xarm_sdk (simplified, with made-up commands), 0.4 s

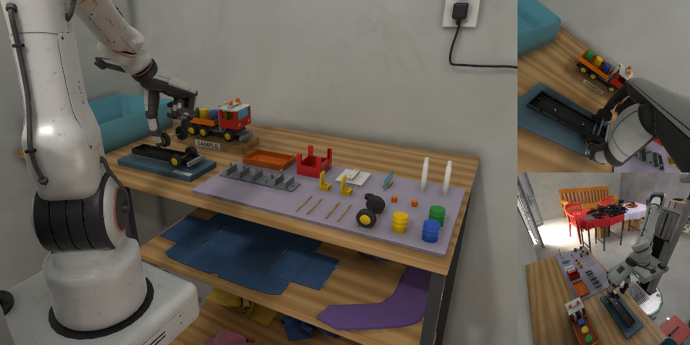R 517 255 114, 2 -1 -100, 100 -2 2, 51, tips 22 17 177, 22 113 178, 9 64 89, -15 61 80, -31 60 72. Base. Camera -258 -545 465, 76 51 -40, 55 -84 -3
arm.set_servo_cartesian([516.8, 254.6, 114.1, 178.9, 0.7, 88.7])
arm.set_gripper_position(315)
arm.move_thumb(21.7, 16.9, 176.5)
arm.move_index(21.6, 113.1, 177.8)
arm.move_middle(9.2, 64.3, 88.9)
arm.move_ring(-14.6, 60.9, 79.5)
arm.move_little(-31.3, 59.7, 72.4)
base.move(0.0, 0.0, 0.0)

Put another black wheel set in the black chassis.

arm.set_servo_cartesian([530.2, 332.3, 90.4, 179.2, -0.3, 92.3])
arm.set_gripper_position(221)
arm.move_thumb(22.2, 27.1, 176.0)
arm.move_index(22.4, 102.2, 176.8)
arm.move_middle(9.2, 64.3, 88.8)
arm.move_ring(-15.0, 61.4, 79.1)
arm.move_little(-30.6, 59.6, 72.4)
base.move(0.0, -0.1, 0.0)
